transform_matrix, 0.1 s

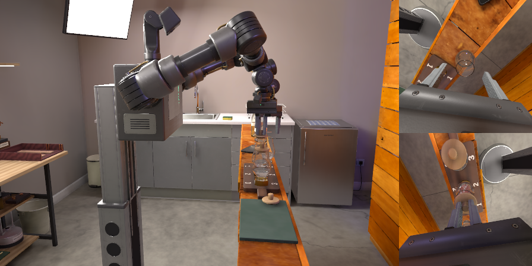R 474 -4 1192, 0 0 -100, -100 1 0, 15. L 521 224 1147, 0 0 -100, 91 41 0, 84. Base. Camera 399 -1245 1431, -13 97 -19, 99 13 -1
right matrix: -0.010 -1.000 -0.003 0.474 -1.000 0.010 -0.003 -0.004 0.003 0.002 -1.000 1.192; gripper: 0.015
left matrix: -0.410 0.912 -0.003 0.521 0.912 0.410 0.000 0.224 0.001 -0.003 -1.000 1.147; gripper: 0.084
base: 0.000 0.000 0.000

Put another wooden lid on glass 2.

right matrix: -0.010 -1.000 -0.001 0.474 -1.000 0.010 -0.002 -0.003 0.002 0.001 -1.000 1.183; gripper: 0.000
left matrix: -0.410 0.912 -0.003 0.520 0.912 0.410 0.000 0.223 0.002 -0.003 -1.000 1.121
